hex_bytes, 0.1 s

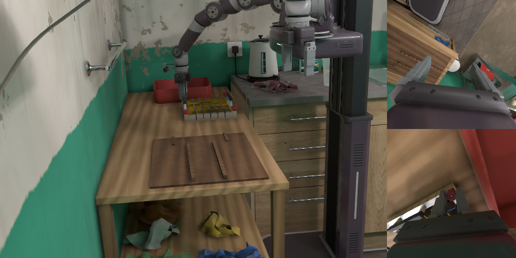R -81 521 2201, 0 100 0, 28 0 96, 24. L 293 253 1330, 1 100 0, 41 0 -91, 94. Base. Camera 571, -2 30 95, 100 6 0

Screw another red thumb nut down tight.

8008008007FF801555948800800800800800800000800800800
